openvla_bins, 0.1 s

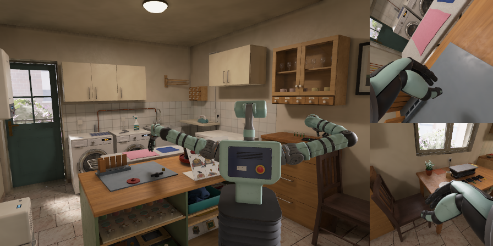R 986 89 1606, 20 64 74, 96 2 -27, 16, tips 13 25 104, 18 54 106, 3 54 105. L -275 224 1824, -3 100 -4, 55 -2 -83, 15, tips 13 -25 105, 18 -53 105, 4 -53 105. Base. Camera 1474, -1 -99 -12

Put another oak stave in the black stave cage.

128 128 128 128 128 128 50 128 128 128 128 128 128 128 128 128 111 131 121 125 118 135 47 128 128 128 128 128 128 128 128 128 128 128 128
